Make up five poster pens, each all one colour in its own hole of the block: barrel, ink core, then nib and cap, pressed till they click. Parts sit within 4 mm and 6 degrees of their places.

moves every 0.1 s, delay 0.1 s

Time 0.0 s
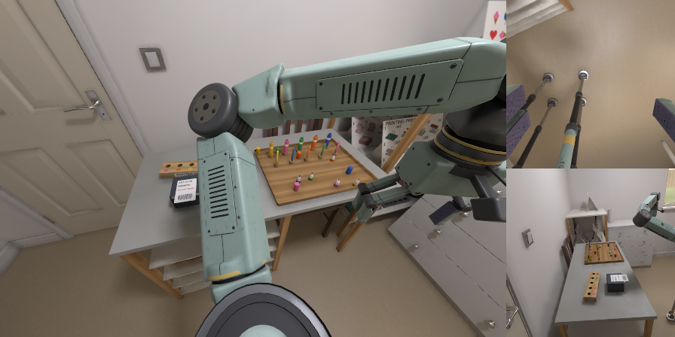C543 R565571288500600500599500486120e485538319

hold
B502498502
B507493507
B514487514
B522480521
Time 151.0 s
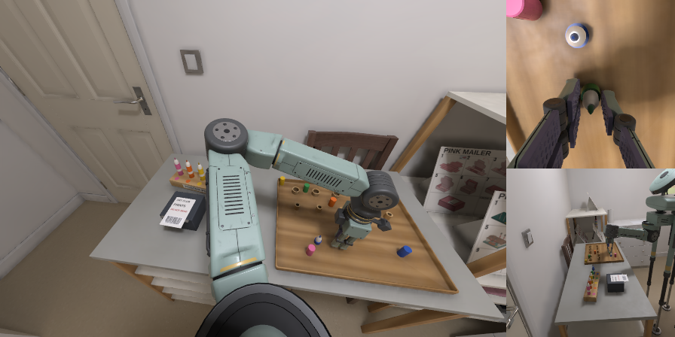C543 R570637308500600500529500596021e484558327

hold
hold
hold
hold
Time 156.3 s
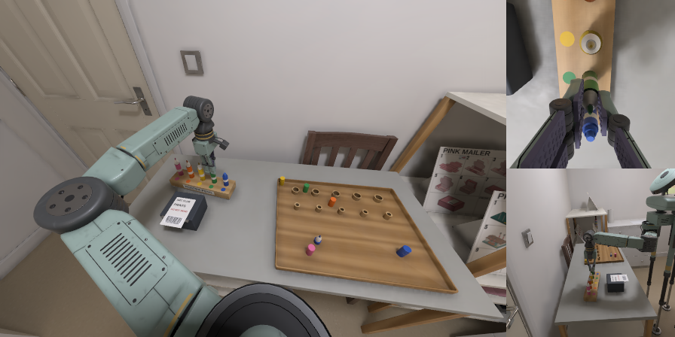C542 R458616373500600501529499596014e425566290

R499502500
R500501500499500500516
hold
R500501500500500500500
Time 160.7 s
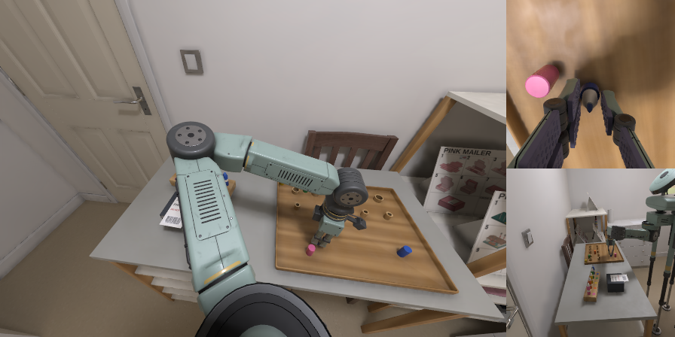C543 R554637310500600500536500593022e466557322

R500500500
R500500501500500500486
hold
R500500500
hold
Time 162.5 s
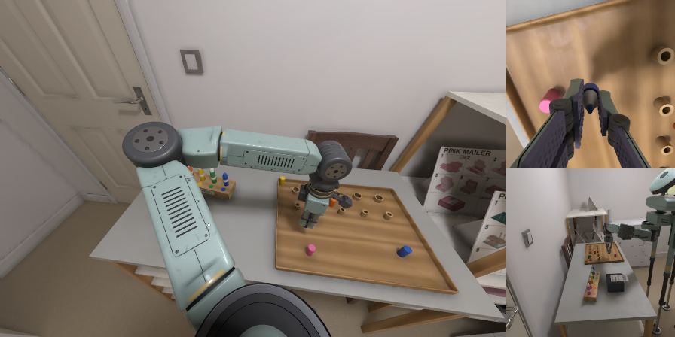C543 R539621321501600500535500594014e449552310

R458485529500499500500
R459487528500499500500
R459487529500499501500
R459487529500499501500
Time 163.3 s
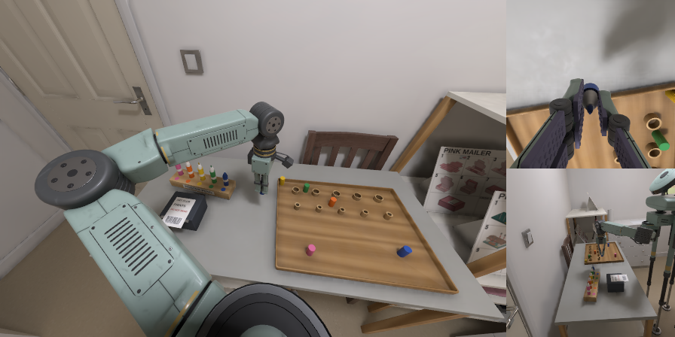C543 R503609346500600500531500595014e431555292

R459487529500499500500
R459487528
R459487529500499501500
R458488529
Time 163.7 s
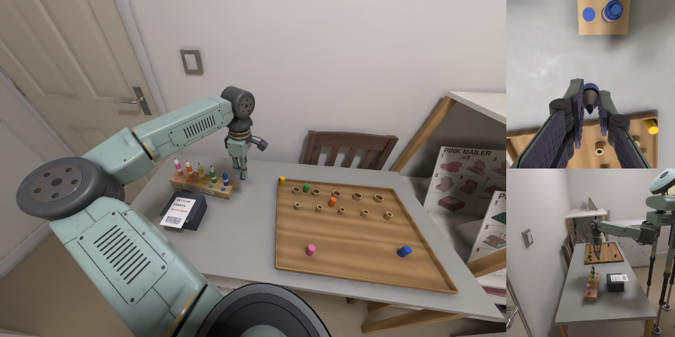C543 R485603358501600499530500595014e429556289

R460491528501499501500
R467496523
R477500516
R488502509
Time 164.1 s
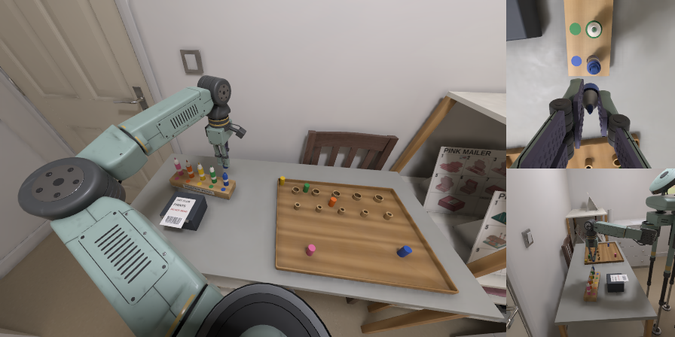C543 R471601368500600500529500596014e429556290

hold
hold
hold
R502508500
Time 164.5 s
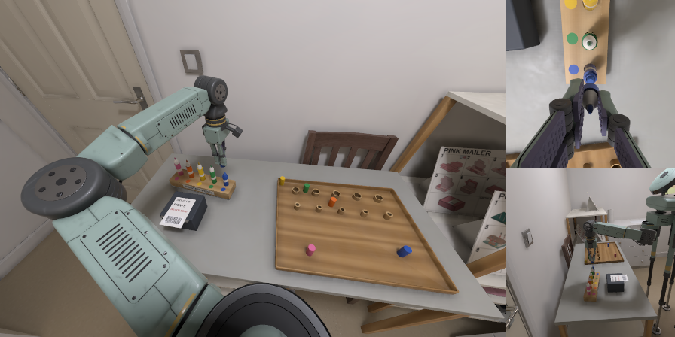C543 R470602369500600500529500596014e429556290

R502518500
R502525500
R501527500
R500523499
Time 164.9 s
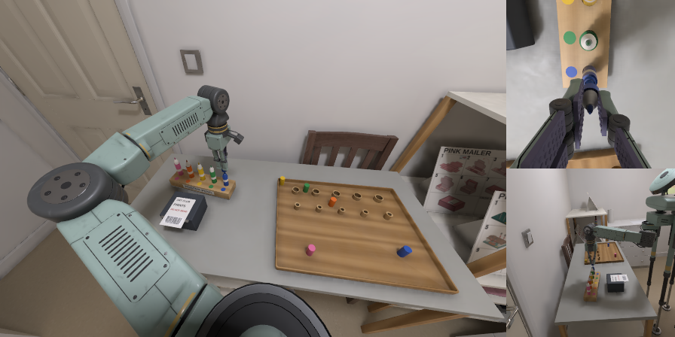C543 R471611369500600500530500596014e428561291

R500517500
R500512500
R500509500
R500510500
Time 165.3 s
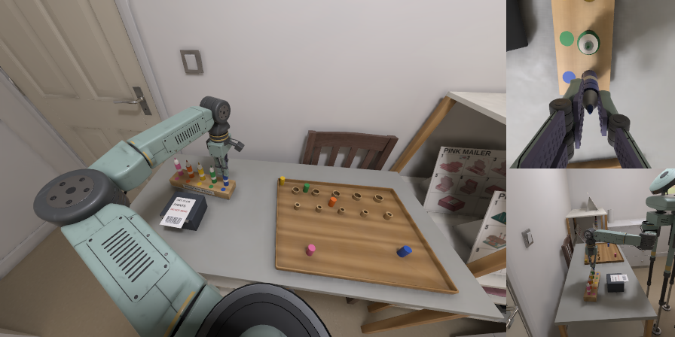C543 R471616369500600501529499596014e427563291

R500513500
hold
hold
R500507500
R500503500
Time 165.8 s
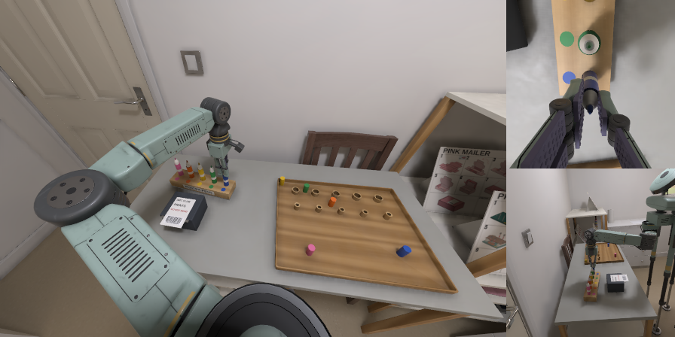C542 R471616369499600501529499596014e427563291

R500501500
R500501500499500499516
hold
hold
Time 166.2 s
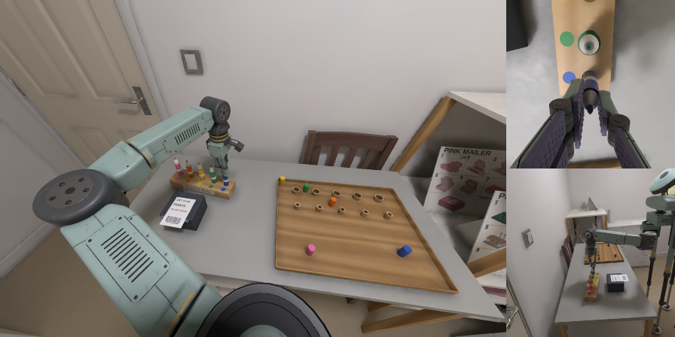C543 R471616369500600500529500596015e427563290

R500501500500500500500
hold
hold
hold
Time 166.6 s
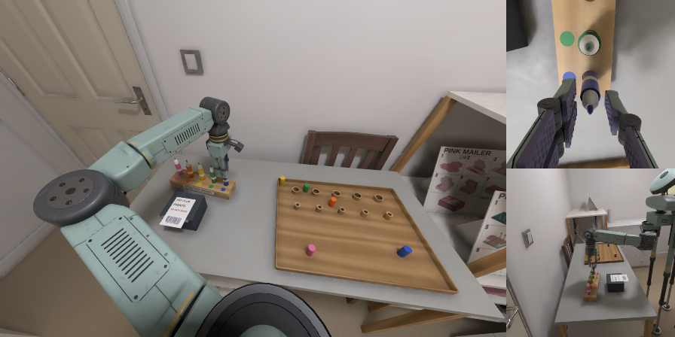C543 R471616369500600500529500596030e427563290

hold
R500486500
R501471499
R507460494
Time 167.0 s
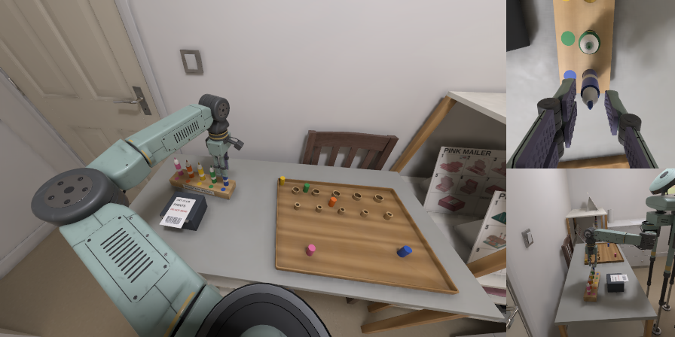C543 R471610369500600500529500596030e428560290

R515460487500500500504
R526473476
R536490467
R541504463
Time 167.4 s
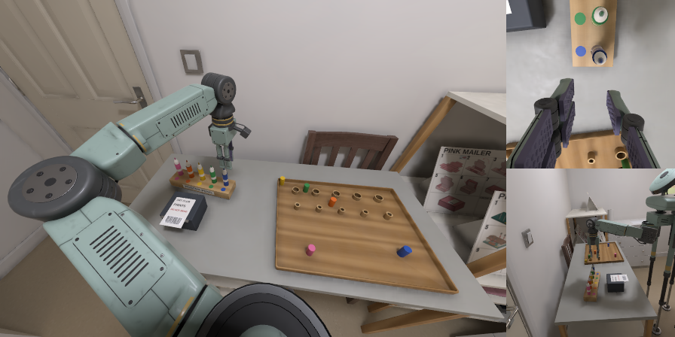C543 R481598359500600501529499596034e428553288

R541510463
R541514464
R541515463
R541515463
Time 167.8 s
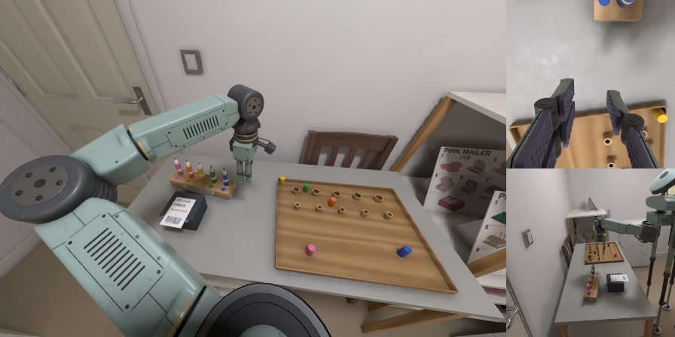C543 R499603343500600501529499596034e429552287

R541515463
R541515464
R542515463
R541515463
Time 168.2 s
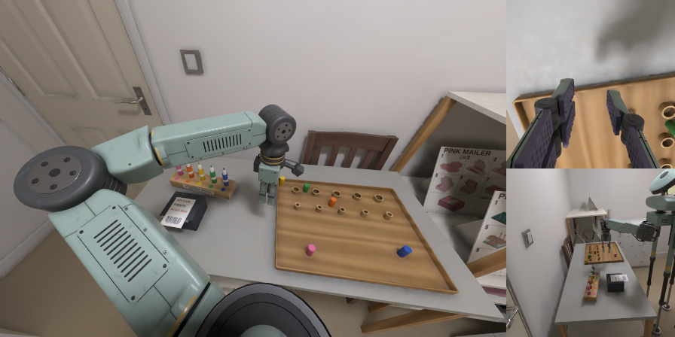C543 R516610328500600501529500596034e433550293

R540515464e519505526
R540515464e523514533
R541517464
R539521465
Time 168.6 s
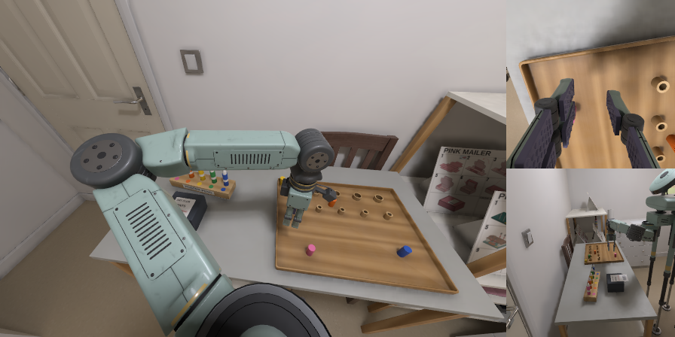C543 R533616312500600500529500596034e443552305

R536524467
R526524476
R516522486
R507513495
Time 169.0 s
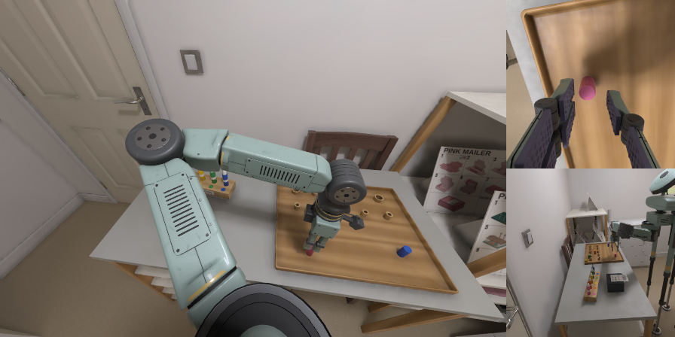C543 R544626301500600500529500596034e456552314

R502505499
hold
R500500500
R500503500
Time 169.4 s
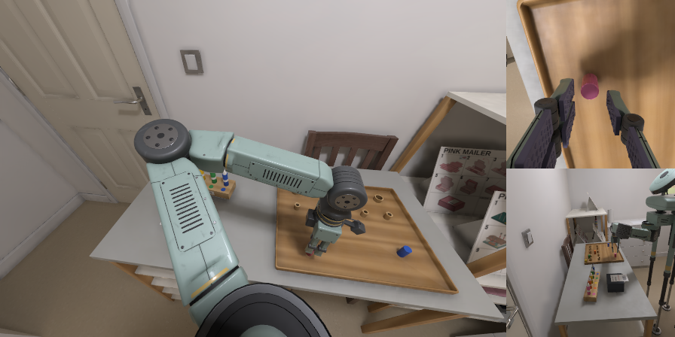C543 R545627301500600500529500596034e457552315

R500517500
R500530499500500500494
R500528499
R500518499
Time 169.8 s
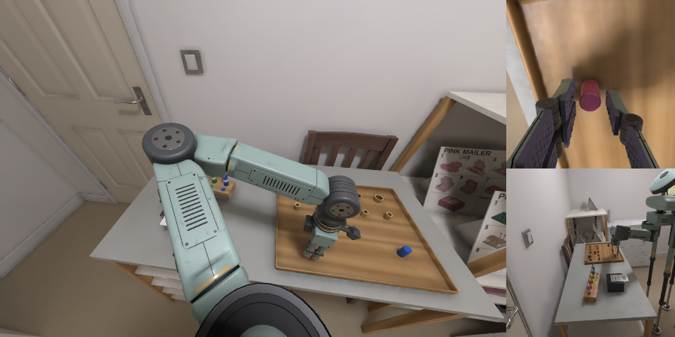C543 R545637301500600500529500596028e458556317

R500508500
R500502500
hold
R500500500500500500485
hold
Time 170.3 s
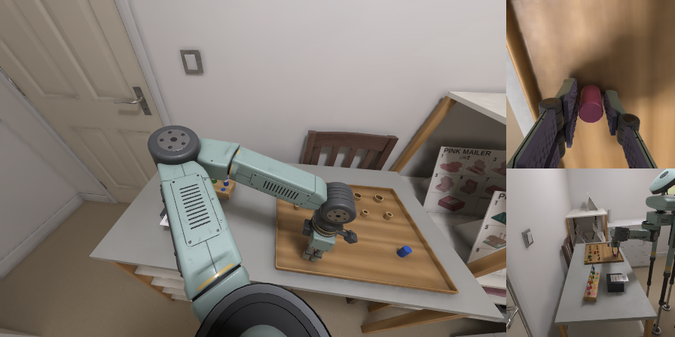C543 R545639301500600500529500596028e459557318

hold
hold
hold
hold
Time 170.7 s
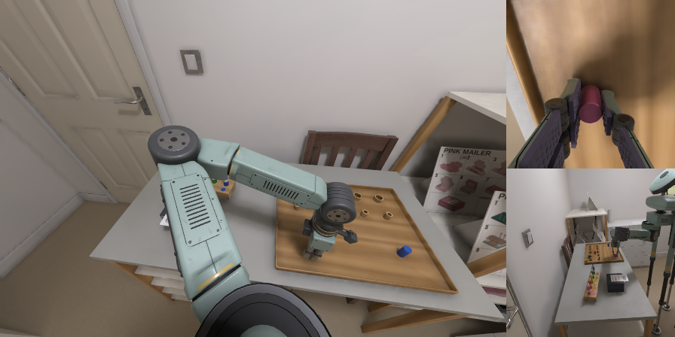C543 R545639301500600500529500596020e459557318

hold
R500500500500500500490
hold
hold
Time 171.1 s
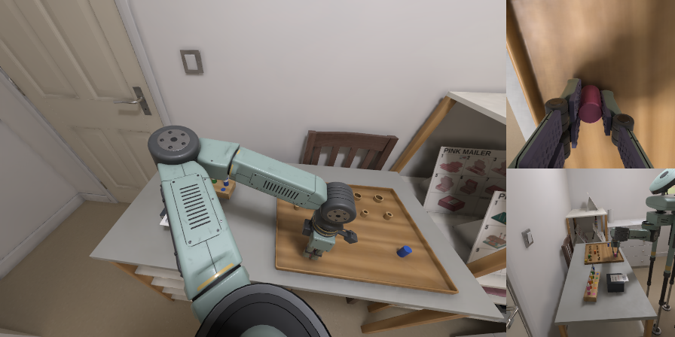C543 R545639301500600500529500596019e459557318

hold
hold
R498487501
R494474504
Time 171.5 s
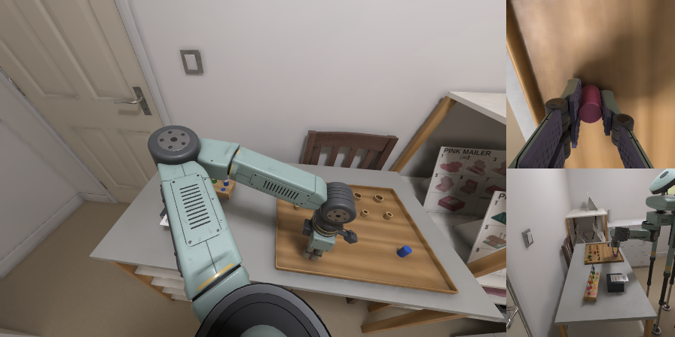C543 R545639301500600500529500596019e458556317

R481469512
R467472521
R459478527
R455482529
